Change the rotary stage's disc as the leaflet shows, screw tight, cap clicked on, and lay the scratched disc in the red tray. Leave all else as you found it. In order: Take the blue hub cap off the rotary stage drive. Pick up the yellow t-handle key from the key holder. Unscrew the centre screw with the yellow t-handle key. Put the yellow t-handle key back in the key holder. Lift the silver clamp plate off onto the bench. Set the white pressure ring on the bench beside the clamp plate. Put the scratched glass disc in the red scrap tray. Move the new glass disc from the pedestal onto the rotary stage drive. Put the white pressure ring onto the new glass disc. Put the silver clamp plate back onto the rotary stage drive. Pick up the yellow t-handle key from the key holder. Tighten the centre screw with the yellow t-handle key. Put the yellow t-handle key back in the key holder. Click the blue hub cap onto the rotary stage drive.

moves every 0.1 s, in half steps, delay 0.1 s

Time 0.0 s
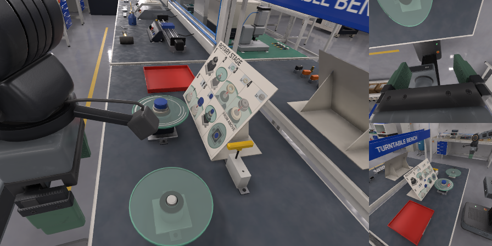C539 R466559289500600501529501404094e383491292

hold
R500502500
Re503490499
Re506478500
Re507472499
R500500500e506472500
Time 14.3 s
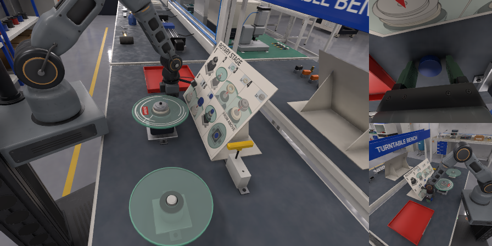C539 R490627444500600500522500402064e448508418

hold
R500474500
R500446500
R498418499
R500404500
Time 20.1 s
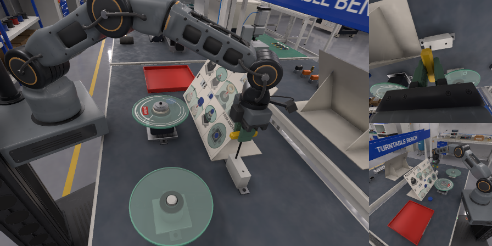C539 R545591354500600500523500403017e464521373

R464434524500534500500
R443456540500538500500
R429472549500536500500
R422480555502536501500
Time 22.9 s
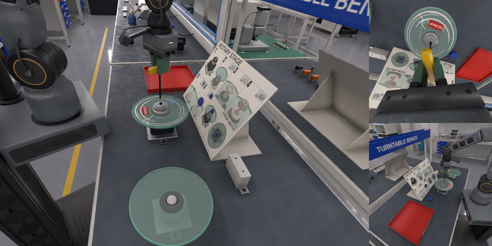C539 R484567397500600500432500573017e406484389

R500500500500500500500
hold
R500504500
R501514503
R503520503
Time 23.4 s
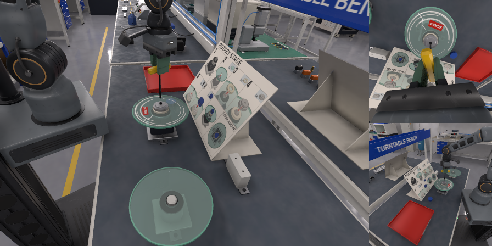C539 R484567397500600500432500573017e406484389

R502518501
R500514500
R500510500
R500508500
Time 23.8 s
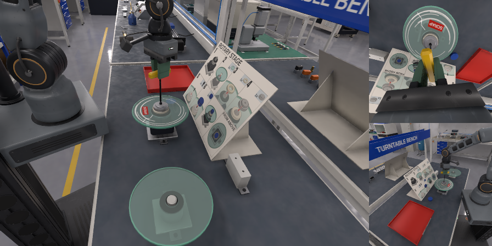C539 R484571397500600500432500573017e408484389

R500506500
R500504500500482500500
R500502500500448500500
R499500502500424500500
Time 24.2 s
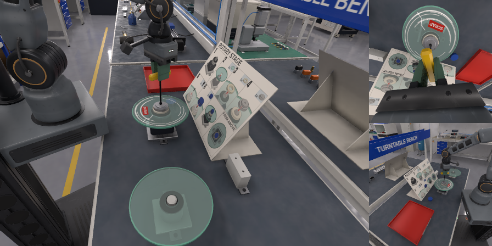C539 R484572397500600500428500570017e409484389

R499500502500416500500
R499500502500414500500
R497500501500416500500
R498500499500410500500
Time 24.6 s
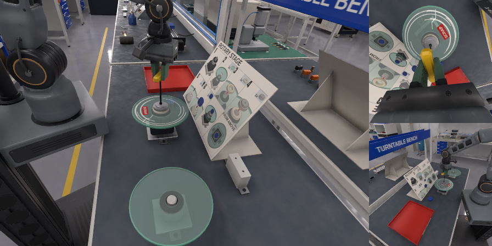C539 R484572398500600500402500518017e408484389

R498500499500398500500
R498500499499392502500
R498500499499390502500
R499500497500388500500
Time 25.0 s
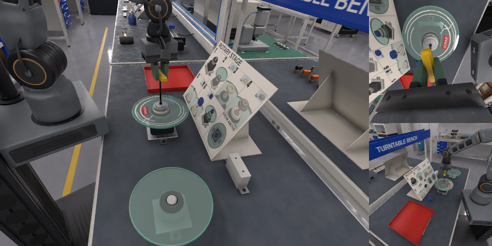C539 R483572397500600500414500448017e408484389

R499500497500388500500
R499500497498388499500
R499500497497390501500
R501500498497390501500
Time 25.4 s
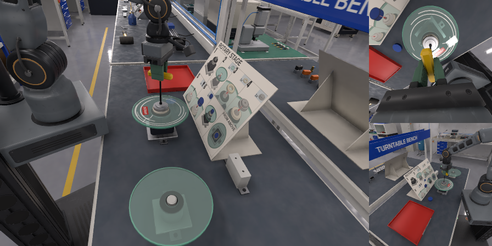C539 R483572397500600500480500402017e408484389

R501500496497390501500
R501500496500390500500
R501500496500388500500
R503500499498390499500
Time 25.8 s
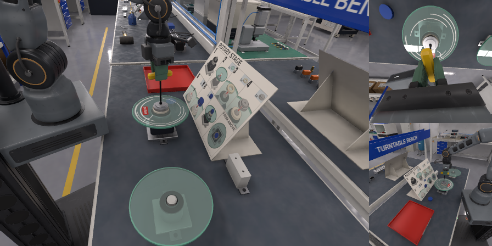C539 R483572397500600500557500418017e408484389

R503500499498390499500
R503500499498390499500
R503500499498388499500
R504500500498390499500
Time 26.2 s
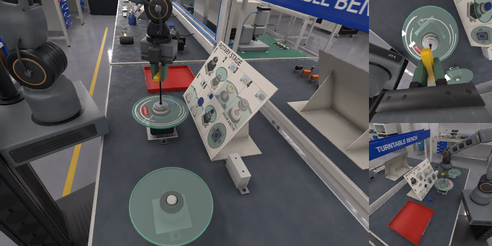C539 R483572396500600500599500486017e408484389

R504500500498390499500
R504500501498388499500
R504500501498388499500
R502500501500388500500
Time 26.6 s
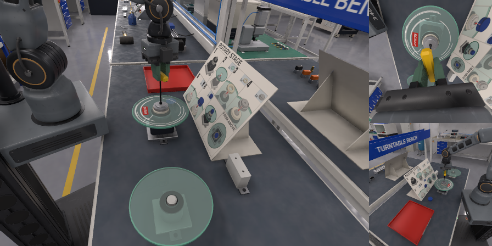C539 R484572396500600500578500562017e409484389

R502500501500388500500
R501498503498424499500
R502496501498482499500
R501490498500520500500
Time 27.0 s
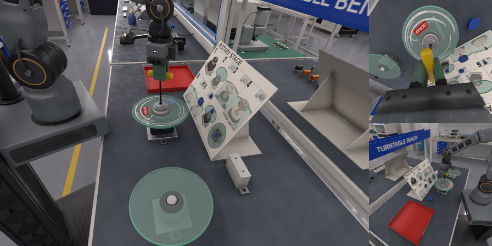C539 R484572397500600500516500599017e409484389

R501482498501530498500
R500484500501548498500
R498492499500578500500
R499496497500598500500
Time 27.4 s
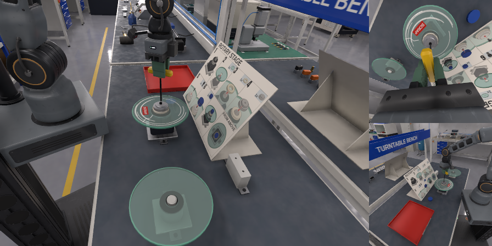C539 R484569397500600500538500593017e408484389

R499498497500606500500
R496498499500606500500
R496498499501608498500
R498498499501608498500
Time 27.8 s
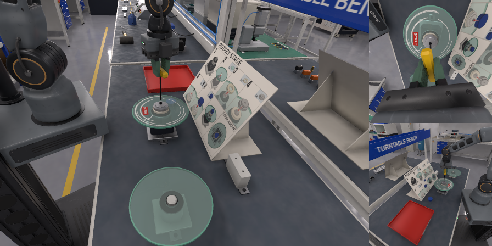C539 R484569396500600500591500541017e407484389

R498498499502608501500
R497498501502608501500
R497498501500608500500
R497498501500608500500
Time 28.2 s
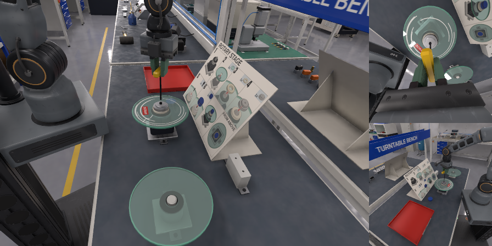C539 R484568396500600500593500464017e406484389

R499498502501608498500
R499498502501608498500
R499496504500608500500
R499496504502608501500
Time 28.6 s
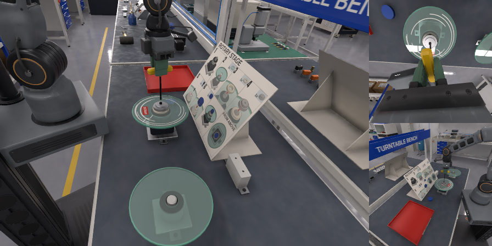C539 R483568396500600500539500408017e406484389

R501498503501610498500
R501498503501608498500
R501498503500606500500
R501498503502608501500
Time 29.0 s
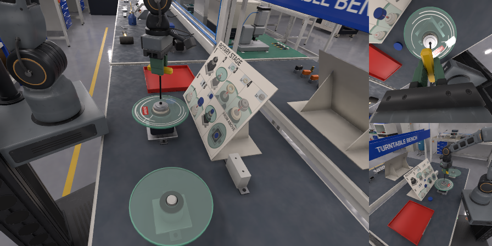C539 R483567397500600500462500408017e406484389

R502498501503608499500
R502498501501608498500
R502498501500608500500
R502498501500608500500
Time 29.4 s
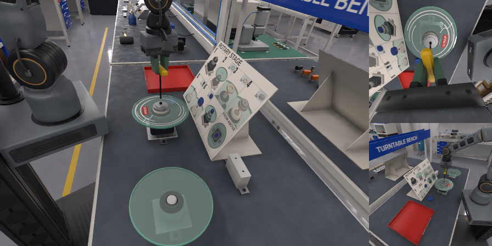C539 R483567397500600500407500462017e406484389

R503498499500608500500
R503498499500608500500
R503498499501610498500
R503498499501584498500
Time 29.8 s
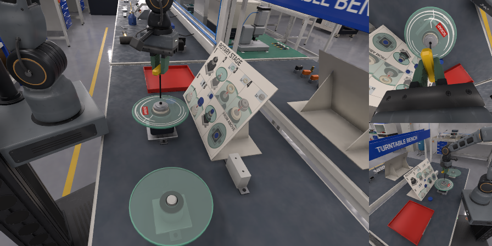C539 R484567397500600500408500540017e406484389

R500498500500542500500
hold
hold
hold
